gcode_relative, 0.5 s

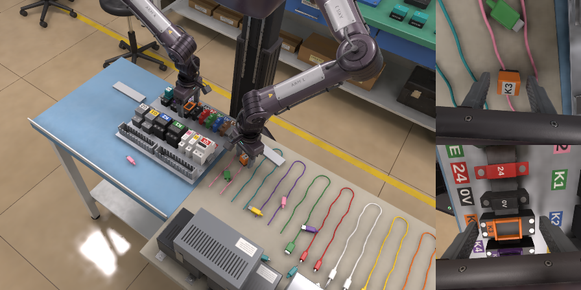R 320 -42 841, 0 0 -100, 100 0 0, 85. L 386 250 825, 0 0 -100, -33 -94 0, 50. Base. Camera 1030 537 1813, -51 -32 -80, -57 82 4

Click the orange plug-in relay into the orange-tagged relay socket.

T1 G91 G1 X0.2 Y0.2 Z0.7
T2 G91 G1 X-0.5 Y-0.4 Z0.0 A0.0 B0.2 C0.0 S0.0
